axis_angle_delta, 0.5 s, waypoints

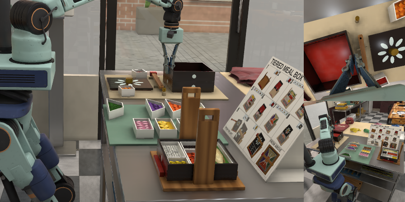R 576 412 92, 0 0 -100, -100 -6 0, 5. Base. Camera 201 -1730 578, 14 95 -28, 99 -13 5

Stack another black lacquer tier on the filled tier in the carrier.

position: -2.3 -5.1 3.3; rotation: 0.51 0.00 -0.86 0.6; gripper: 0.0
base: 0.0 0.0 0.0
